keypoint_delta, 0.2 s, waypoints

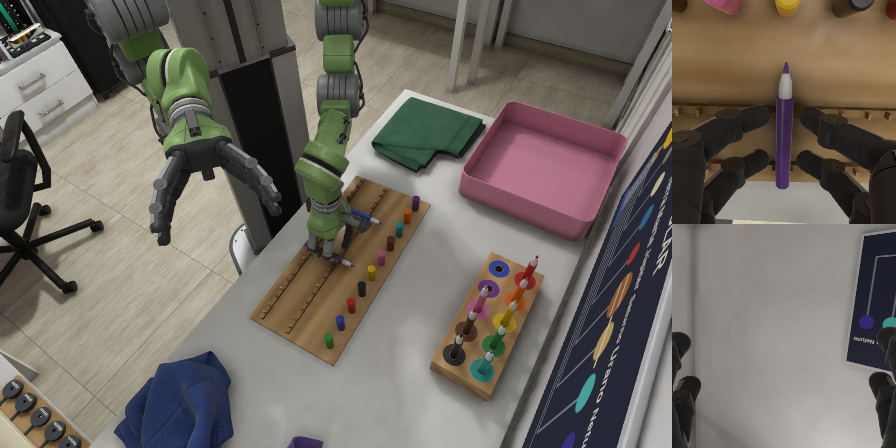R -186 449 363, 33 21 -92, 93 10 35, 126, tips 18 -74 147, 18 74 147, -18 74 147, -18 -74 147. L -66 811 549, 0 100 0, -52 0 -86, 20, tips 18 18 146, 18 -18 146, -18 -18 146, -18 18 146. Base. Camera 1634, -6 80 60, 100 7 0

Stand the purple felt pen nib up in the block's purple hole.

R500500500r500500500 L499512500498499495503499503t500500500i500499500m500500500r500500500 B500500500
